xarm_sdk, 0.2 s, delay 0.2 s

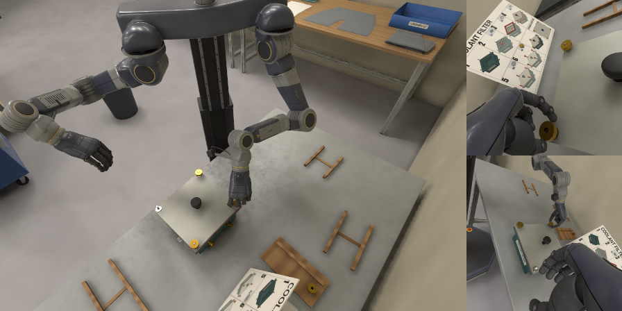R 267 -436 322, 0 -1 -100, 26 97 -1, 40, tips 15 19 124, 21 74 126, 4 74 125, -13 75 122, -28 76 109. L 411 -19 128, 0 0 -100, -95 30 0, 5, tips -2 -32 124, 32 -61 125, 6 -44 69, -10 -42 62, -22 -40 56. Base. Camera 855 -88 916, -64 10 -76, 22 97 -5
right.set_servo_cartesian([266.6, -435.8, 321.5, -179.7, 0.0, 164.8])
right.set_gripper_position(352)
right.move_thumb(15.0, 19.2, 124.4)
right.move_index(21.3, 74.2, 125.6)
right.move_middle(4.3, 73.6, 125.4)
right.move_ring(-13.0, 74.7, 122.0)
right.move_little(-27.6, 76.1, 109.3)
left.set_servo_cartesian([411.4, -19.1, 127.5, -179.9, 0.0, -107.6])
left.set_gripper_position(47)
left.move_thumb(-1.9, -32.1, 124.1)
left.move_index(32.3, -60.5, 124.7)
left.move_middle(6.2, -44.2, 69.5)
left.move_ring(-10.1, -42.0, 61.6)
left.move_little(-21.7, -40.4, 55.7)
base.move(0.0, 0.0, 0.0)

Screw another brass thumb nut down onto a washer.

right.move_thumb(15.2, 19.0, 124.4)
right.move_index(21.3, 73.7, 125.6)
right.move_middle(4.3, 73.5, 125.3)
right.move_little(-28.0, 76.6, 109.3)
left.set_servo_cartesian([411.7, -19.0, 127.3, -179.9, 0.0, -107.7])
left.set_gripper_position(181)
left.move_thumb(17.2, -21.8, 124.3)
left.move_index(14.5, -70.5, 125.0)
left.move_middle(6.2, -44.3, 69.1)
left.move_ring(-10.2, -42.0, 61.7)
left.move_little(-20.9, -40.5, 55.0)
